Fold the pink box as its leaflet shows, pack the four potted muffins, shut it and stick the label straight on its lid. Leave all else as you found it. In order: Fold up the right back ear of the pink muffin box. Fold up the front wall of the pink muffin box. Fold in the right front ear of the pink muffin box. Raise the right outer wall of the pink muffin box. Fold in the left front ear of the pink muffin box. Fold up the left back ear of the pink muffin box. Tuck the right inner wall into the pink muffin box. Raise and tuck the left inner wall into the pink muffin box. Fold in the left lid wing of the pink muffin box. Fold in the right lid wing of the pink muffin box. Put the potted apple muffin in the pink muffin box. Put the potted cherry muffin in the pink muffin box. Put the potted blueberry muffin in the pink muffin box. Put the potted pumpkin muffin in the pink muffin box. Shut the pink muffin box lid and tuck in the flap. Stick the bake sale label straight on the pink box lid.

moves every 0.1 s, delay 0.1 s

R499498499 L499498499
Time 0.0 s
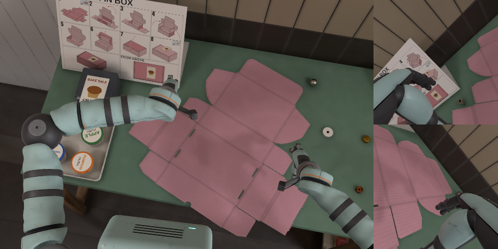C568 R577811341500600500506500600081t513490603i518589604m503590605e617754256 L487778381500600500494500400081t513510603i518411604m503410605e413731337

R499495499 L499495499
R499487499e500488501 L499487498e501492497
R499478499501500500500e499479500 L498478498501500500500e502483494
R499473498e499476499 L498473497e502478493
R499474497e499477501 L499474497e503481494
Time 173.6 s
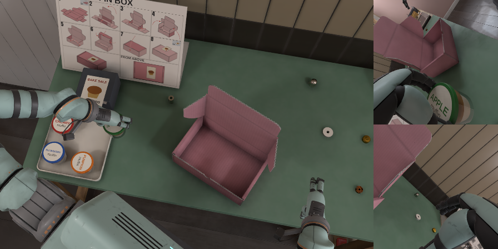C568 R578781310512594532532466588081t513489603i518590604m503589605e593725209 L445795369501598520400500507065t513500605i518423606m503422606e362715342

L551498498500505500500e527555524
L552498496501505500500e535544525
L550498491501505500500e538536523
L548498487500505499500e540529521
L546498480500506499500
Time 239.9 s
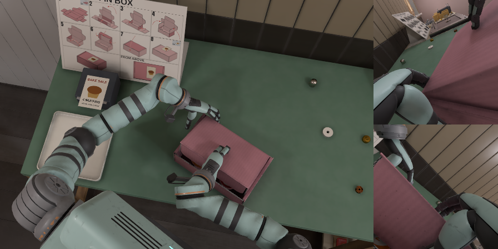C568 R519804343522593531554462575065t513500605i518577605m503578606e561768273 L510819378512594467402506481081t512510603i518410604m503410606e422780348

Rt500506500 Li501503501
hold
Rm500497500
R500499499498500501500t500503500i500497500m500498500 Lt500495501i500504501m500506499
R500500500496500503500t500500501i500501500m500501500 Lt500489501i500503501m500511499
R500500500496500503500t500499500 Lt500487501m500511500e498496504
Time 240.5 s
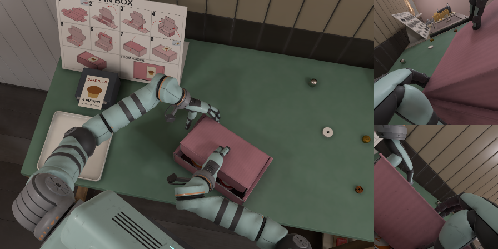C568 R519804343521593530555463575063t513501605i518576605m503577605e561768273 L510819378512594467402506481081t512508604i518412604m503413605e422780348

R500500499497500502500t500499500i500502500m500502500 Lt500487500m500513500e492485515
Rt500500501i500502500m500503500 Lt500489500m500513500e488474524
Rt500500501i500503500m500503500 L500498499t500488500m500512500e489469526
Rt500494499i500509499m500511500 Lt500486500m500499500e493467525
Rt500494498i500511498 Lt501491500i500507502m500502500e497466523
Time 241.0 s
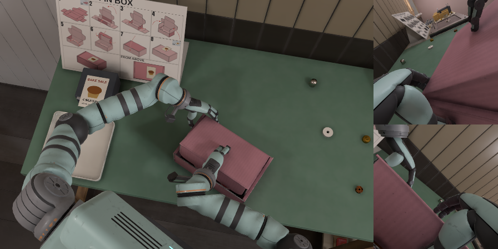C568 R519805343519594527555467577073t513495605i518580605m503580605e562768274 L510819378512594467402506481059t512492605i517412605m503428605e418770356

R500498499t500493498 Lt503477496i500519503m501508499e502465520
Ri500503500m500502500 Lt505465489i499530503m501516497e506465518
Rt501498499 L500499498t505461485i500531501m501516496e509467515
Lt505467485i500527498m500515496e511470512
Rt503504501 Lt504478490i500527493m500509498e513472510
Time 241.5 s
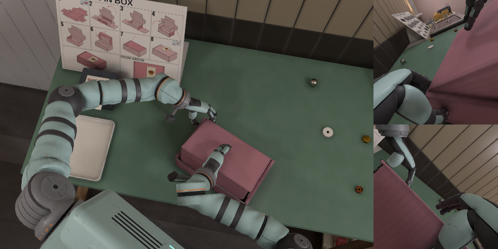C568 R519805343519595526555468577081t511484601i518590604m503590605e562768274 L510819378513594467402507481015t513464599i517431608m504441602e419748368

Rt503505502 Lt502487496i500527490m500509499e515474508
Rt504505502 L500497497500501500500t501491499i501520492m500509499e516477506
Rt504505502 Lt500498502i501511496m500505501e516480504
Rt504507502 Lt500503503i501505498m500501502e516483503
R500499500500500500500t504507502 L501497496t499509505i501500500m500497503e516484502
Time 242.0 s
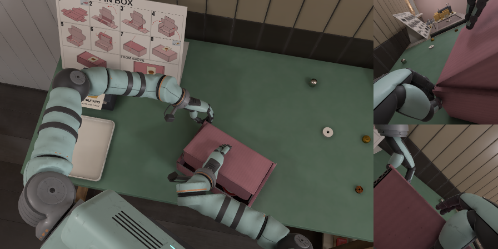C568 R519805343519595526555468577081t512487602i518589604m503590605e562768274 L509819379513594468402507481000t513457599i517442604m504452602e427735371

R499500499499500501500t504507502 L505485500t500510504i501498500m500496502e512481501
R498501497498500502500t504506502 L508469504i501497500e510476502
R497502495497501502500 L502458505501500500500t501501501i500498501m500500501
R497502494496501502500t502505501 L492455502503498499500t500512501i500503501m500495501
R496502494496500503500e500499500 L475464502506494498500t500513501i500503501m500494501
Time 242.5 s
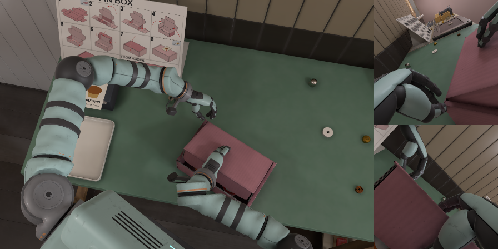C568 R518806341516596522556472578081t515492604i518590604m503591605e561769273 L510805381513594469402507480010t513466604i517440605m504449605e426719372

R497503495e501498501 L474482502505495498500
Rt500502500m500496501 L488494500502498499500t500506500
Rt499501499i499496502m500494501
Ri499495502m500493501
Ri500494502m500492501
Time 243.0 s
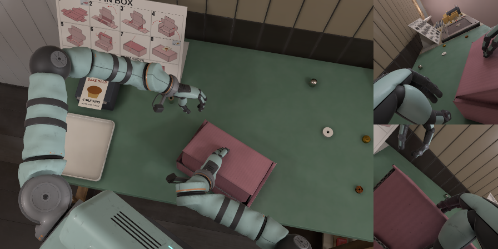C568 R517807340515597520556475579081t515493604i518592603m503594604e562768273 L503799382517595475404511475024t513479604i517443605m504443606e419714372

Rt499502500
R500498498500500500500i500494502m500492502
Rt499502501
R500499499t499503501m501492502
Rt499503501
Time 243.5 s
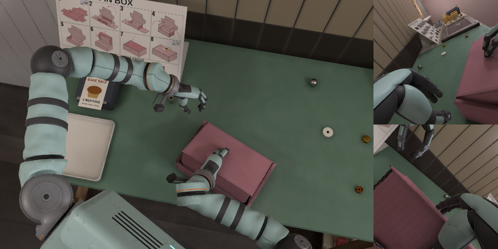C568 R517806340515597520556475579081t514491603i518589604m503590605e562768273 L503799382517595475404510475024t513479604i517443605m504443606e419714372

Rt498504501
hold
R500501497499500501500 L493497500502498499500
R499502496498500502500 L483495501504496498500
R498503495497500502500 L469493502507494498500
R497505494496500503500t499503500 L457492504510491497500
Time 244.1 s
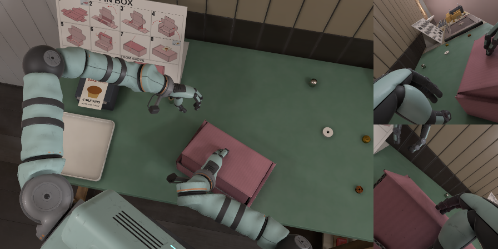C568 R517807340513597518557477579081t512492603i518589604m504590605e562769273 L496797384520596482406514471024t513479604i517443605m504443606e411712371

R497507494496500503500m499494500 L451492505512489496500
R497508495497500502500t500502500 L449493505512489496500
R498508495 L450495504511488497500
R499508496499500501500i499498500m500494501 L451496503510487497500
R500510497t501501500 L453498501508485497500
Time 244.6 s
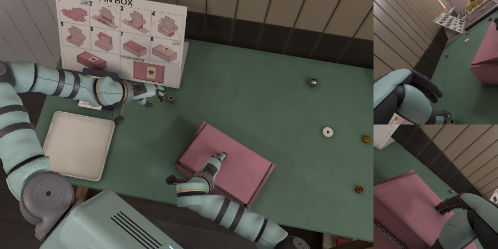C568 R516810338511598515557482580081t512494603i518587605m503589605e561770272 L471795387528596507414528456024t513479604i517443605m504443606e387712362

R500509498 L455500500507484498500e469498477
R500506498t502501501i500499500 L457502498505484498500e479495481
Ri500498500 L459503496504483498500
R501495499 L462504495503482499500
R501484499i501502500m500495502e502495503 L463505495502482499500
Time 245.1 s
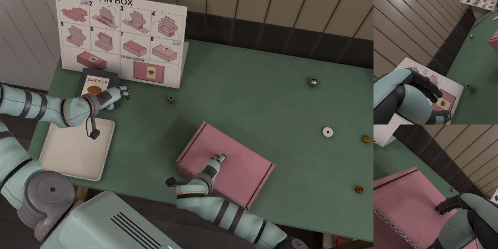C568 R516812337510598515557482580080t513493603i517585605m503586605e561771271 L444796387525593527435537433024t513479604i517443605m504443606e369710348

R500477499i501504500m500501501e502494504 L464505494502483499500
R500475499t500501500m500504500e500496503 L465505493502483499500
R500482499t499496500m500504499e500498502 L464506493502482500500
R500492499m500503499 L465506493501482500500
Rt499496500 L465505494501482499500
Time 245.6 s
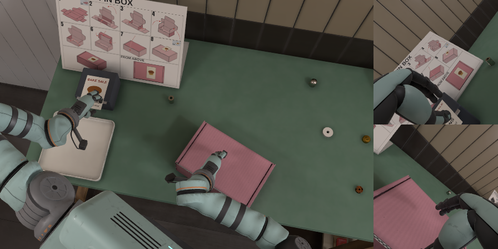C568 R516803337510598514557483580081t513491604i518589604m503589606e562769273 L423800384516592537462540417024t513479604i517443605m504443606e365709344

L466505494502483499500
L476503495502488500500
L490500497501495500500
L499499499
hold
